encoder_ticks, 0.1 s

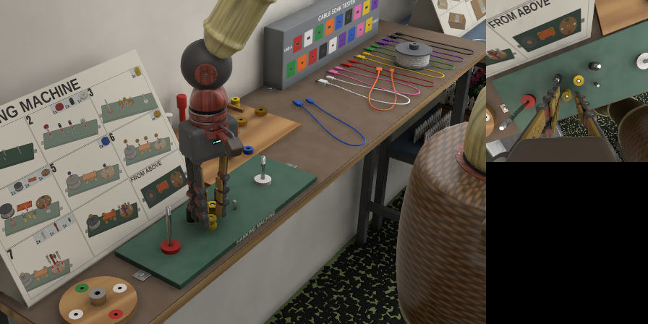R joints -35 19 30 100 0 30 55, 458 300 48, 0 0 -100, -35 -94 0, 30. Torso joints 254. Base. Camera -178 1136 761, 48 -71 -51, -83 -56 0
1650,2264,2389,3188,2047,2394,2679,30,254,0,0,2048

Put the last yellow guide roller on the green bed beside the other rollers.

1650,2241,2376,3195,2047,2423,2679,30,254,0,0,2048
